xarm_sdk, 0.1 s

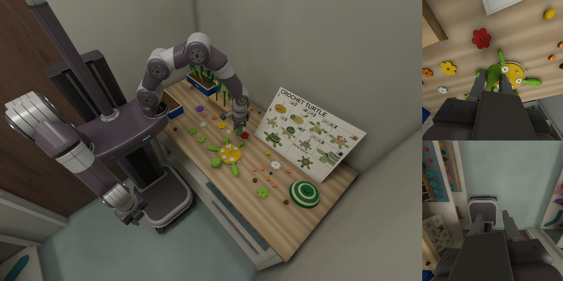R 415 -124 122, 1 0 -100, 18 -98 0, 44. L 348 474 107, 1 -4 -100, 87 -50 3, 33. Base. Camera 778 -29 876, -49 37 -79, 65 76 -4
right.set_servo_cartesian([414.9, -124.0, 122.4, 180.0, -0.6, 10.2])
right.set_gripper_position(395)
left.set_servo_cartesian([348.3, 474.2, 106.9, 178.3, 1.6, 60.3])
left.set_gripper_position(296)
base.move(0.0, 0.0, 0.0)

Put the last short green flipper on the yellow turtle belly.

right.set_servo_cartesian([414.7, -124.1, 122.4, 180.0, -0.5, 10.2])
left.set_servo_cartesian([392.2, 461.9, 75.6, 175.9, 2.1, 49.7])
left.set_gripper_position(0)
base.move(0.0, 0.1, 0.0)
